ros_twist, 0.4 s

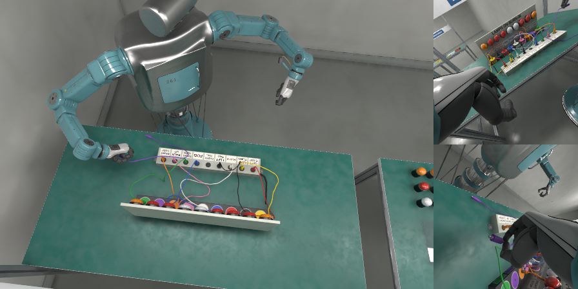R 301 -365 138, 27 4 -96, -10 100 1, 0, tips 13 40 107, 19 51 109, 7 45 63. L 372 400 189, -17 -20 -97, -77 64 0, 10, tips 18 -29 106, 18 -65 107, 6 -44 74. Base. Camera 867 -257 1293, -35 23 -91, 49 87 3

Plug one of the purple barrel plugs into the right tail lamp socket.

right_twist: {linear: {x: -0.089, y: -0.123, z: -0.198}, angular: {x: -0.02, y: -0.29, z: -0.68}}
right_gripper: {position: 0.000}
right_thumb: {thumb_x: 0.000, thumb_y: 0.000, thumb_z: 0.000}
right_index: {index_x: 0.000, index_y: 0.000, index_z: 0.000}
right_middle: {middle_x: 0.000, middle_y: 0.000, middle_z: 0.000}
left_twist: {linear: {x: 0.000, y: 0.000, z: 0.000}, angular: {x: 0.00, y: 0.00, z: 0.00}}
left_gripper: {position: 0.010}
left_thumb: {thumb_x: 0.000, thumb_y: 0.000, thumb_z: 0.000}
left_index: {index_x: 0.000, index_y: 0.000, index_z: 0.000}
left_middle: {middle_x: 0.000, middle_y: 0.000, middle_z: 0.000}
cmd_vel: {linear: {x: 0.000, y: 0.000}, angular: {z: 0.000}}
